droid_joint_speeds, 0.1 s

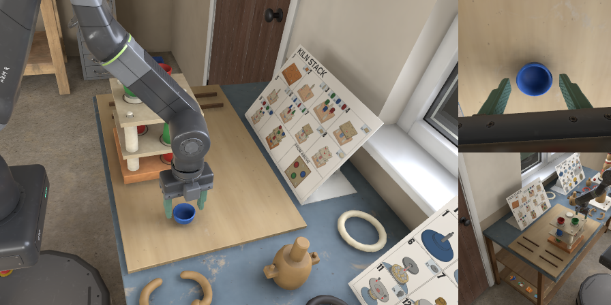R joints 3 41 98 0 41 77, 500 -88 57, 0 0 -100, 99 17 0, 70. Torso joints 445. Base. Camera 386 -615 724, 27 70 -66, 96 -25 13

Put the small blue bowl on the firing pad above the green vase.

[0.00, 0.11, 0.02, 0.00, -0.13, 0.00, 0.37, 0.001, 0.000, 0.000, 0.00]
